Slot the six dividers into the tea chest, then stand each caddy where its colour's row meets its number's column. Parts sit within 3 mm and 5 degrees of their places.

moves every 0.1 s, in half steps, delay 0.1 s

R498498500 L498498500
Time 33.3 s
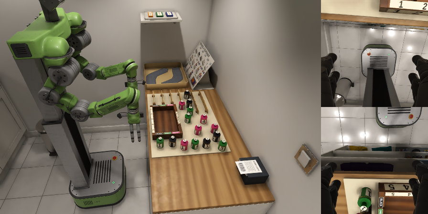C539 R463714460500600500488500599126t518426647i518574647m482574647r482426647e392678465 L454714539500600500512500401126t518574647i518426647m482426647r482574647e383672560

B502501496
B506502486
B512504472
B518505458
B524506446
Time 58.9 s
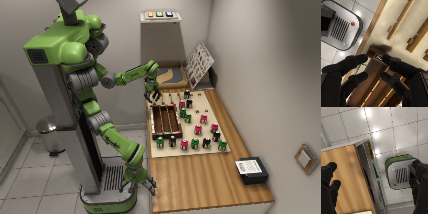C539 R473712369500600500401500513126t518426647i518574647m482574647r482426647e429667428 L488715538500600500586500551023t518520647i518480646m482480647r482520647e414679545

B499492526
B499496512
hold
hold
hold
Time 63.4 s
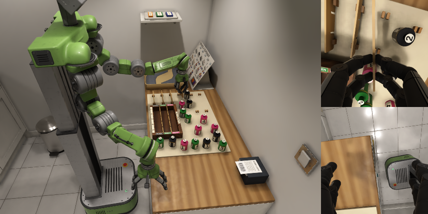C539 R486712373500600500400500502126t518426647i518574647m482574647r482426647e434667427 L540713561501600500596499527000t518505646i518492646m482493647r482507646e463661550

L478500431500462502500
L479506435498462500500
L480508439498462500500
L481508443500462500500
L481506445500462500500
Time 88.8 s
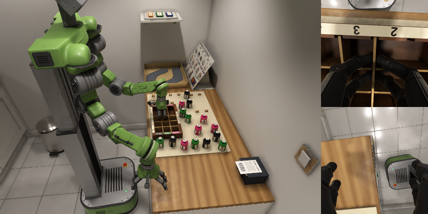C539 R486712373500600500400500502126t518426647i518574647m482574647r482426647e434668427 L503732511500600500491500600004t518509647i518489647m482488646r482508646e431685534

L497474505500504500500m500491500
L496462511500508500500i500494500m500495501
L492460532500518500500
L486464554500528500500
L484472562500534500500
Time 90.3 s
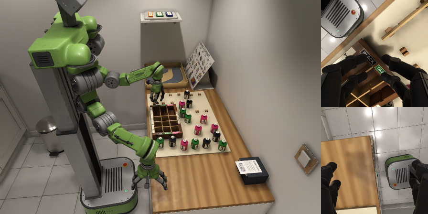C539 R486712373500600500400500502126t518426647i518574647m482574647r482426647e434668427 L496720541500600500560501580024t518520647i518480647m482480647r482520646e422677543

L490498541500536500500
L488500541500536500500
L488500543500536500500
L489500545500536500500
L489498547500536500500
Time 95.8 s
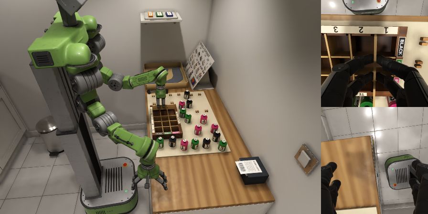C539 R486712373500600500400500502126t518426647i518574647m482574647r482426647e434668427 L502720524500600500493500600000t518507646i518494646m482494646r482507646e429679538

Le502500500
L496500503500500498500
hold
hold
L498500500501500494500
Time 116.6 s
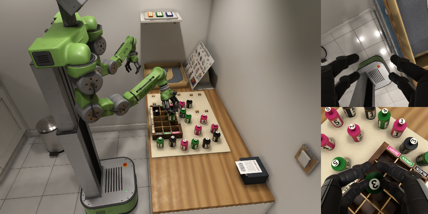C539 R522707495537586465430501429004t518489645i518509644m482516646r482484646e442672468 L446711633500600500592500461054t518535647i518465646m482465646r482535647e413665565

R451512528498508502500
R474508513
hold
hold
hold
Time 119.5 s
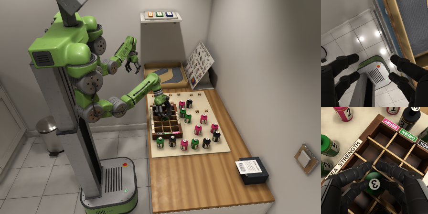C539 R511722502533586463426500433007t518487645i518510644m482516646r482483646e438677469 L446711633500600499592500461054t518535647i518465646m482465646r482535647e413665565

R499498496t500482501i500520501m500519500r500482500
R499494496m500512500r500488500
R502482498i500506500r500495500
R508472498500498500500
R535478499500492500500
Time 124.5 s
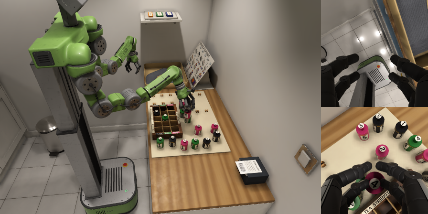C539 R548704497542586473445501416005t518489645i518510644m482516646r482484646e458667473 L446711633500600499592500461054t518535647i518465646m482465646r482535647e413665565

R417508474498538502500
R415516472500536502500
R435526478500528502500
R460534485498518502500
R482524493
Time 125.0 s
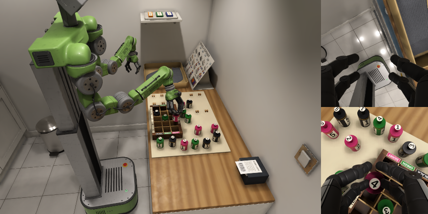C539 R527707491530587461420501440005t518489645i518510644m482516646r482484646e448670469 L446711633500600499592500461054t518535647i518465646m482465646r482535647e413665565

hold
R498502498500502500500
hold
R497498496500500500500
hold
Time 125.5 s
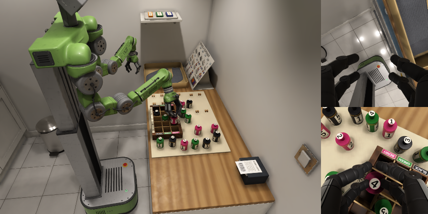C539 R525710490528587459417500444005t518489645i518510644m482516646r482484646e447671469 L446711633500600499592500461054t518535647i518465646m482465646r482535647e413665565

R497502496
R499508496
R499516496
R497522496
R498528498
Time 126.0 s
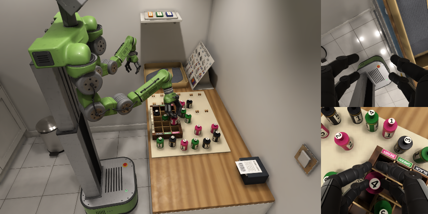C539 R525712490528587459417500444005t518489645i518510644m482516646r482484646e447672469 L446711633500600500592500461054t518535647i518465646m482465646r482535647e413665565

R498532498
R498530498
R500528498
R500522498
R498516498
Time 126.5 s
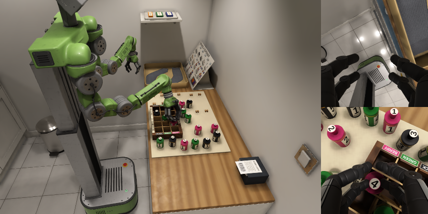C539 R525719490528587459417500444005t518489645i518510644m482516646r482484646e447675469 L446711633500600500592500461054t518535647i518465646m482465646r482535647e413665565

hold
hold
R497500496
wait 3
R500498498t500498500i500502500m500495497r500505498
R498496498t500489502i500511502m500504500r500496500
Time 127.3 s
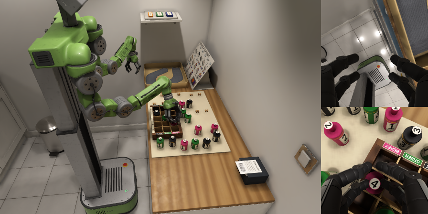C539 R525722490528587459417500444005t518489645i518510644m482516646r482484646e446676468 L446711633500600500592500461054t518535647i518465646m482465646r482535647e413665565

R498496498t500480502i500521502m500515500r500485500
Rt500479502i500523502m500518501r500482501
R500496498m500516500r500484500
R500494498m500508500
R501482496r500497500
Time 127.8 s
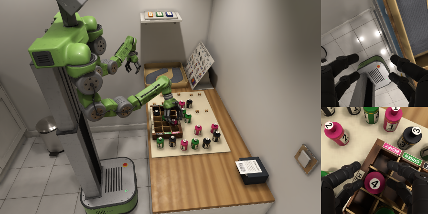C539 R525722490528587459417500444049t518467647i518532646m482532647r482468647e446676469 L446711633500600500592500461054t518535647i518465646m482465646r482535647e413665565

R507472495500498500500r500499500
R530478486500490500500
R557492477500482500500
R577498468500474500500
R587498466500466500500
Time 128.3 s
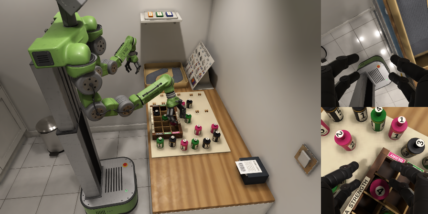C539 R531718487531587461422500438054t518465647i518535646m482534647r482465646e450674468 L446711633500600499592500461054t518535647i518465646m482465646r482535647e413665565

R581498468502462498500
R572498472502462498500
R564498473502462498500
R560496474502462498500
R558498474500462498500
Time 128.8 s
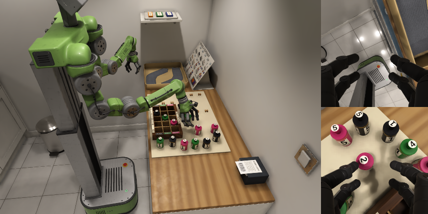C539 R553718480541587473445500416054t518465647i518535646m482534647r482465646e457674465 L446711633500600500592500461054t518535647i518465646m482465646r482535647e413665565

R560498474500460498500
R562500473502460498500
R564498473502462498500
R572498472500462500500
R580496470500462500500
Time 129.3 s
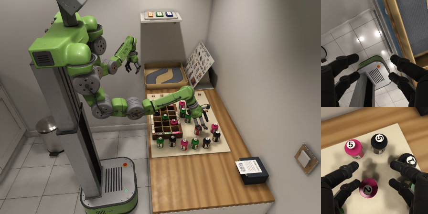C539 R568718475548587487474500403054t518465647i518535646m482534647r482465646e465672460 L446711633500600499592500461054t518535647i518465646m482465646r482535647e413665565

R585498467502466498500
R583500467502470498500
R562502473502480498500
R535502483502488498500
R511502494
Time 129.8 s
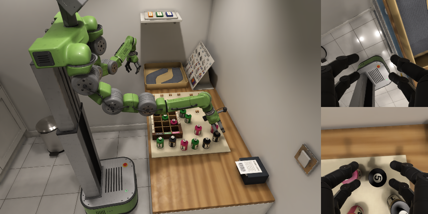C539 R591718467549587502505500400054t518465647i518535646m482534647r482465646e483660455 L446711633500600500592500461054t518535647i518465646m482465646r482535647e413665565

hold
R496498499
hold
R500502498t500503500i500497500m500497500r500503500
R495514497t500509500i500492500m500492500r500508500
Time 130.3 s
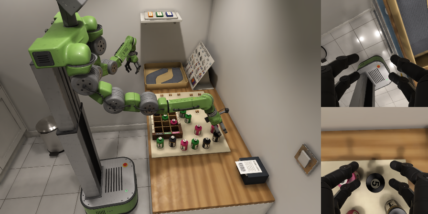C539 R592719466550586504508500400054t518465647i518535646m482534647r482465646e484659454 L446711633500600500592500461054t518535647i518465646m482465646r482535647e412665565

R491526496t500513500i500488500m500488500r500512500
R493524497t500513500i500488500m500488500r500512500
R496514499t500513500i500488500m500488500r500512500
Rt500506500i500489500m500490500r500511500
R498500498t500505500i500495500m500495500r500505500
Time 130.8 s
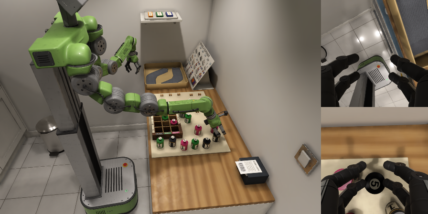C539 R592724466550587504508500400025t518481647i518522647m482521647r482478647e484661454 L446711633500600500592500461054t518535647i518465646m482465646r482535647e413665565

hold
Rt500505498i500496498m500495498r500504498
Rt500506497i500493497m500492497r500508497
Rt500499500i500498500m500497500r500503500
Rt500498501r500503500
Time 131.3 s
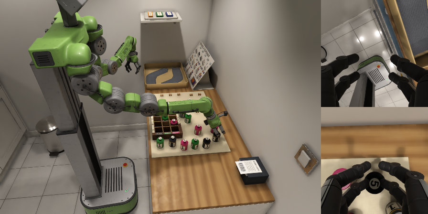C539 R592724466550587504508500400009t518488645i518514645m482516646r482484646e484661454 L446711633500600500592500461054t518535647i518465646m482465646r482535647e413665565

R496492499m500497501
R492474500500504500500i500501501m500496500r500504500
R484452499500508500500r500505499
R456442503500514500500m500495498r500505499
R424442507500520500500r500506499
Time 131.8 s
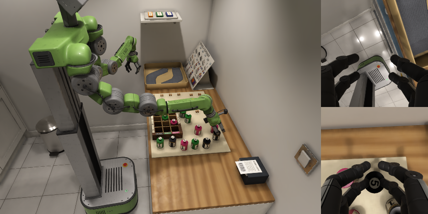C539 R591720466550586503506500400012t518486646i518514646m482516648r482483647e482661454 L446711633500600500592500461054t518535647i518465646m482465646r482535647e413665565

R402454509500526500500
R392468509500530502500m500495498r500506498
R392480511500534502500m500494498r500507498
R398488510498538502500m500494497r500507497
R404494509498540502500m500493497
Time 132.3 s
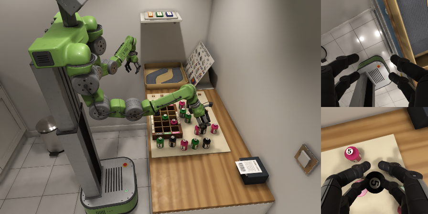C539 R566708469550586491481501402012t518486646i518514647m482516648r482484648e462671456 L446711633500600499592500461054t518535647i518465646m482465646r482535647e413665565

R408496508500540502500r500507497
R408498508500540502500m500492497r500507497
R408500508500538502500e452500505 Le500502500
R404502509498538502500r500508497
R400502510498540502500m500492497
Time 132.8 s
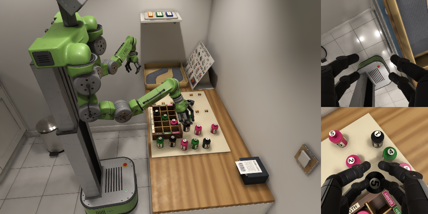C539 R541707471543586475448501415012t518486646i518514647m482516647r482484647e446675458 L446711633500600499592500461054t518535647i518465646m482465646r482535647e413665565

R394506509500538502500m500491497
R392506509500534502500
R390506510498530502500r500509497
R394506509498526502500m500490497
R416510506500520502500
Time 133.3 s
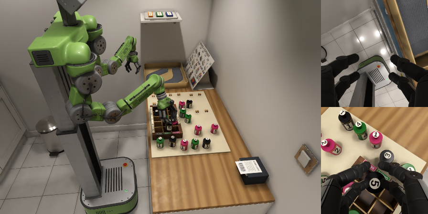C539 R513708474533586462424501435012t518486646i518514647m482516647r482484647e431675456 L446711633500600499592500461054t518535647i518465646m482465646r482535647e413665565

R442512503500514502500
R469508500r500510496
R489504498m500489496
hold
Rr500510496
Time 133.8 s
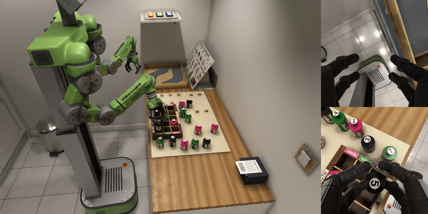C539 R500710475529587459418500443012t518486646i518514647m482516647r482485647e425675453 L446711633500600500592500461054t518535647i518465646m482465646r482535647e413665566

hold
Rm500488496r500511496
R495502497
R495506497
R498514498m500487496
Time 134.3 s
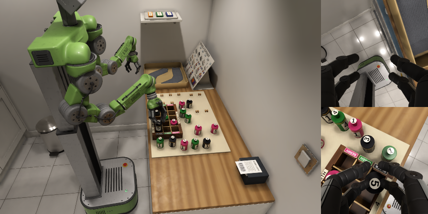C539 R500710475528587459418500443012t518486646i518514647m482516647r482485647e425675453 L446711633500600500592500461054t518535647i518465646m482465646r482535647e413665565

R498520498r500512496
R498528498m500487495
R497532496
R497532496m500487495
R500530498
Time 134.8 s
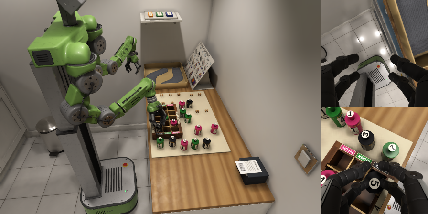C539 R500717475528587459418500443012t518486646i518514647m482515647r482484647e424678452 L446711633500600500592500461054t518535647i518465646m482465646r482535647e413665565

R500524498m500487495r500513495
R498518498
R498510498r500514495
hold
Rm500486494
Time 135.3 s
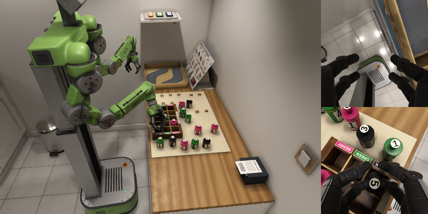C539 R500722475528587459418500443012t518486646i518514647m482515647r482484647e424681452 L446711633500600500592500461054t518535647i518465646m482465646r482535647e413665565

hold
Rr500515495
hold
Rt500495500i500505500m500491495r500511495
R499498496t500489500i500510500m500497496r500504496
Rt500485500i500515500m500505496r500496496
R498496498t500483500i500517500m500512498r500487498
R498496498m500515499r500484499
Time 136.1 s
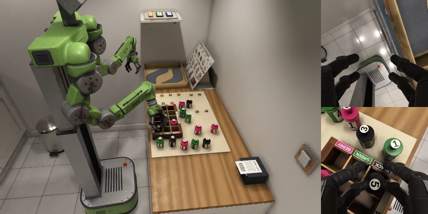C539 R500722475528587459418500443035t518474647i518525647m482518644r482483644e424681452 L446711633500600500592500461054t518535647i518465646m482465646r482535647e413665566

R498496498m500515502r500485502
R498492498t500498500m500510502r500490502
R500480498m500506502
R500474492
R500484478m500501501r500499501
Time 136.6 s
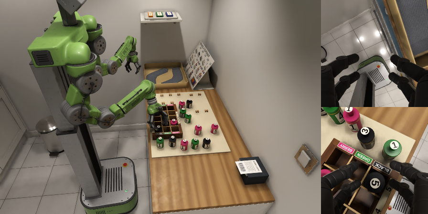C539 R500719475529587459418500443054t518465647i518535647m482535646r482466646e424680452 L446711633500600499592500461054t518535647i518465646m482465646r482535647e413665566

R502494457500496500500
R507498433500488500500
R510498418500484500500
R508498419500486500500
R507500433498490498500
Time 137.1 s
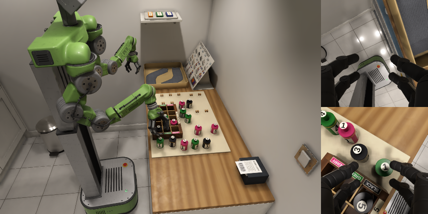C539 R502718460531587462423500436054t518465647i518535647m482535647r482465647e418681447 L446711633500600499592500461054t518535647i518465646m482465646r482535647e413665565

R504506458498494498500
R502506479
hold
R497500496500500500500
R498500498
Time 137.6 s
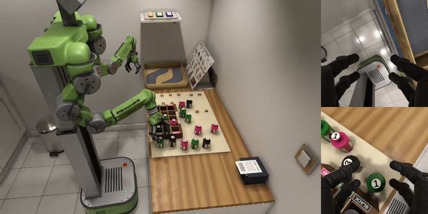C539 R503719452533587463425500433054t518465647i518535647m482535647r482465647e414682444 L446711633500600499592500461054t518535647i518465646m482465646r482535647e413665566

hold
R498504498t500504500i500495500m500496500r500505500
R494518499t500510500i500490500m500490500r500510500
R492526500t500512500i500488500m500488500r500512500
R494522499t500512500i500488500m500488500r500512500
R498514498t500512500i500488500m500488500r500512500
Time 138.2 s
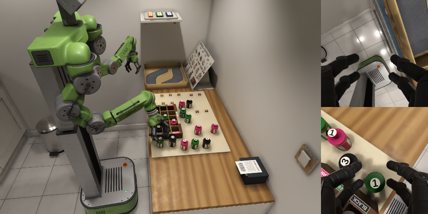C539 R502722452533587462425500434038t518473647i518527647m482528647r482473647e413683444 L446711633500600500592500461054t518535647i518465646m482465646r482535647e413665565

Rt500502499i500497499m500497499r500503499
Rt500506498i500491497m500492497r500509497
R497500496t500506498i500491497m500491497r500510497
hold
hold
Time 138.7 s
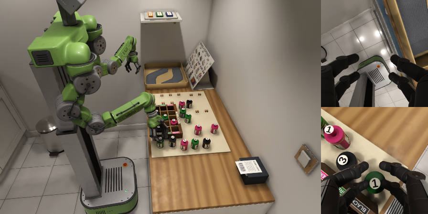C539 R502724453533587463425500434013t518485645i518514645m482517645r482484645e413683444 L446711633500600500592500461054t518535647i518465646m482465646r482535647e413665566

hold
hold
R498488498
R498466498
R499442504500498500500
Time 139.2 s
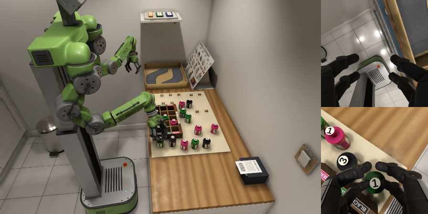C539 R502722452533587462425500434005t518488645i518509644m482517646r482484646e413683444 L446711633500600500592500461054t518535647i518465646m482465646r482535647e413665566

R502420520500494500500
R502416540500492500500
R505428568500490500500
R508450590500488500500
R510470602500486500500
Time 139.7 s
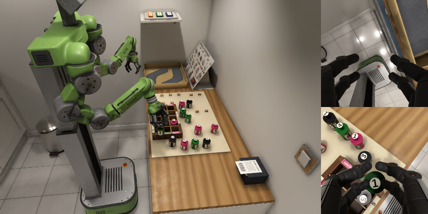C539 R503703464536586465430500429005t518488645i518509644m482517646r482484646e418676446 L446711633500600500592500461054t518535647i518465646m482465646r482535647e413665565

R509486606500484500500
R509494608502482500500
R509500606502480500500
R509506606502480502500
R507512607502480502500
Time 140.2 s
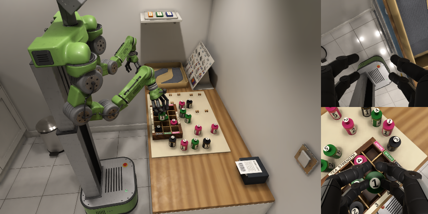C539 R506701490540586469441499420005t518488645i518509644m482517646r482484646e429673458 L446711633500600500592500461054t518535647i518465646m482465646r482535647e413665565

R509514606502482500500
R510516604502484500500
R510518602504488499500
R508524592504490499500
R505530564502492500500
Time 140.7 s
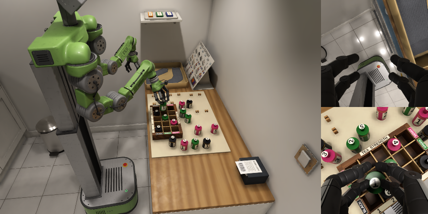C539 R509705519544587475453499412005t518488645i518509644m482517646r482484646e438671474 L446711633500600500592500461054t518535647i518465646m482465646r482535647e413665565

R503528534502494500500
R500516510
hold
R499500496
hold
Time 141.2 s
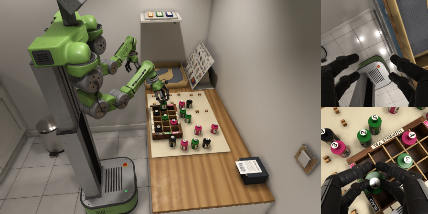C539 R510710529545587478456499410005t518488645i518509644m482517646r482484646e440672480 L446711633500600500592500461054t518535647i518465646m482465646r482535647e413665565

hold
hold
R498502498
R498508500
R498516498
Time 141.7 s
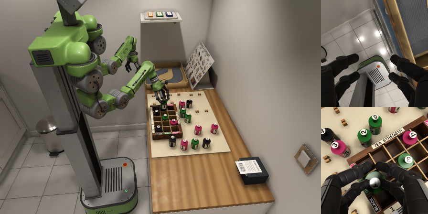C539 R510711529545587478456500410005t518488645i518509644m482517646r482484646e440672480 L446711633500600499592500461054t518535647i518465646m482465646r482535647e413665565

R498522498
R498528498
R498530498
R497530496
R497530496
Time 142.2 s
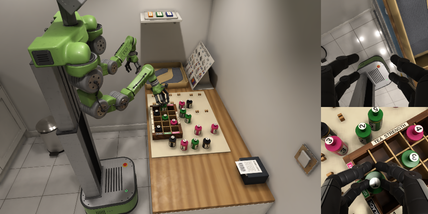C539 R510717529545587478456499410005t518488645i518509644m482517646r482484646e440674480 L446711633500600500592500461054t518535647i518465646m482465646r482535647e413665565

R500524498
R498516498
hold
hold
R500500498
hold
